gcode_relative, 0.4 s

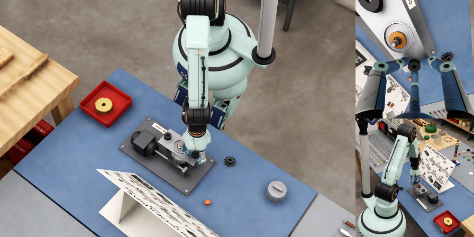R 345 224 107, 1 1 -100, -53 85 0, 30, tips 0 -23 147, 20 12 147, -20 12 146. Base. Camera 1095 720 1711, -43 -33 -84, -60 80 0

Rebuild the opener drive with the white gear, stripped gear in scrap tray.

G91 G1 X0.0 Y0.0 Z0.0 A-0.3 B0.4 C1.2 S10.3
M100 (thumb) 0.0 7.3 -2.5
M100 (index) -7.9 -5.1 -3.8
M100 (middle) 5.0 -2.9 -3.7
